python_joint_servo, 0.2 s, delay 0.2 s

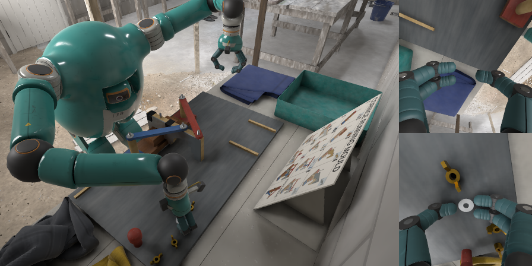R joints 103 59 -77 80 -89 82 -116, 599 -221 11, -1 0 -100, 94 -35 -1, 24, tips 0 -21 129, 12 20 130, -12 20 130. L joints 113 96 -65 117 -69 98 -109, 428 305 204, 0 -1 -100, -94 -35 1, 28, tips 0 24 129, 12 -22 131, -12 -22 131. Torso joints 377. Base. Camera 871 -473 686, -45 59 -67, 81 59 -2
right.servo_j([1.801, 1.033, -1.342, 1.388, -1.550, 1.433, -2.026])
right.gripper.move(0.024)
right.move_thumb(0.000, -0.021, 0.129)
right.move_index(0.012, 0.020, 0.130)
right.move_middle(-0.012, 0.020, 0.130)
left.servo_j([1.977, 1.667, -1.132, 2.042, -1.203, 1.709, -1.901])
left.gripper.move(0.028)
left.move_thumb(0.000, 0.024, 0.129)
left.move_index(0.012, -0.022, 0.131)
left.move_middle(-0.012, -0.022, 0.131)
torso.move(0.377)
base.move(0.000, 0.000, 0.000)

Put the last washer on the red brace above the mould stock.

right.servo_j([1.799, 1.030, -1.344, 1.385, -1.551, 1.432, -2.028])
right.gripper.move(0.015)
right.move_thumb(0.000, -0.017, 0.129)
right.move_index(0.012, 0.014, 0.130)
right.move_middle(-0.012, 0.013, 0.130)
left.servo_j([1.978, 1.666, -1.132, 2.041, -1.203, 1.710, -1.901])
left.gripper.move(0.029)
left.move_thumb(0.000, 0.023, 0.129)
